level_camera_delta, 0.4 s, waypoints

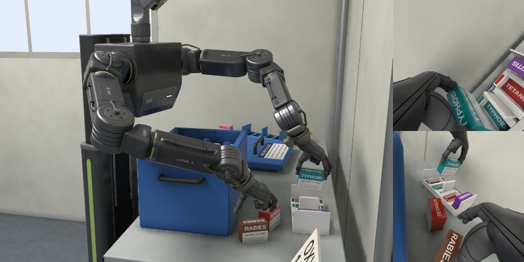R 155 484 1122, -7 94 34, 98 0 21, 81, tips 12 -10 103, 20 89 104, 6 89 105, -9 34 56, -18 33 50. L 356 441 1292, -5 97 23, -98 -10 18, 69, tips 13 1 104, 20 -81 106, 5 -81 105, -9 -36 47, -18 -35 43. Base. Camera 580, 0 23 97, 100 0 0

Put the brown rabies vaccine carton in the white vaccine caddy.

R501517500499499500500t500500500i500500500m500500500r500500499l500500500 L501523500501499500485t500487501i501505501m500507501r500499500l500500500 B500500500
